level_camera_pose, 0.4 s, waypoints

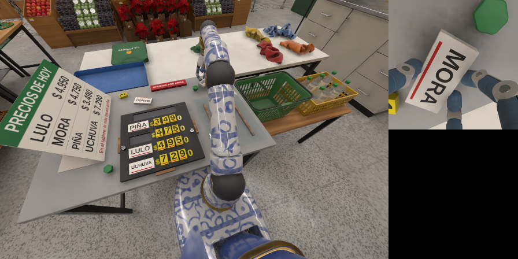R 60 494 697, -1 100 3, -72 -3 69, 38, tips 0 -46 147, 15 9 149, -14 10 148. Base. Camera 533, 0 84 55, 100 0 0
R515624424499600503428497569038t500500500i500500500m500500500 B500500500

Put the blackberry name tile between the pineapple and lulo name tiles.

R493614396499600503437497578024t500507499i498496498m501497499
